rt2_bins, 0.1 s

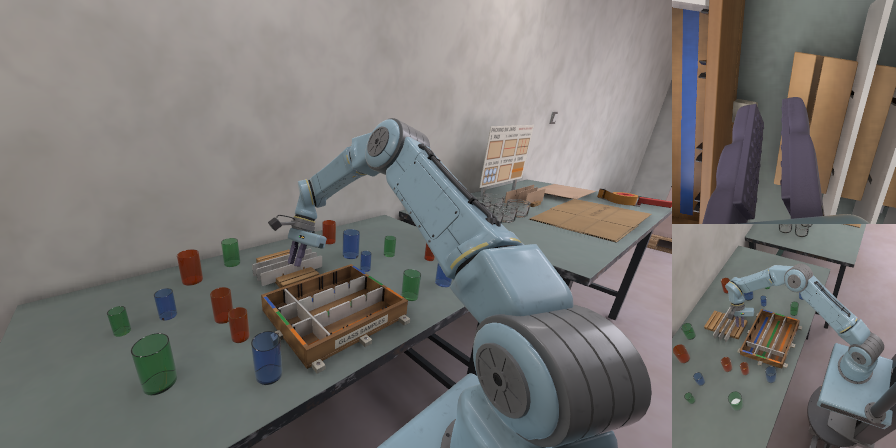R 669 -19 87, -16 43 -89, 94 34 0, 13. Base. Camera -4 315 476, 76 -54 -35, -58 -82 1

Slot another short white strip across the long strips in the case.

0 137 124 127 128 127 113 209 128 128 128
